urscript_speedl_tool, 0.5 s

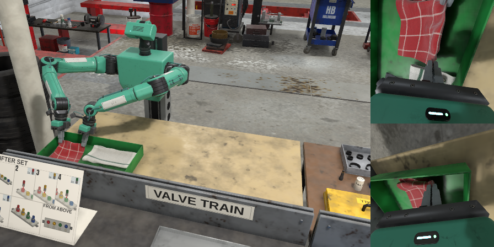R -681 1032 1512, -8 96 -28, 27 29 92, 2. L -545 1031 1478, -28 93 -22, 21 29 94, 3. Base. Camera 1094, 1 52 86, 100 -1 0

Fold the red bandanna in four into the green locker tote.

speedl(in_tool([0.001, 0.049, 0.037, -0.06, 0.00, 0.00]), a=5) # right
rq_move(255) # right
speedl(in_tool([-0.009, 0.048, 0.036, -0.06, 0.00, 0.00]), a=5) # left
rq_move(255) # left
set_base([0.000, 0.000, 0.000])
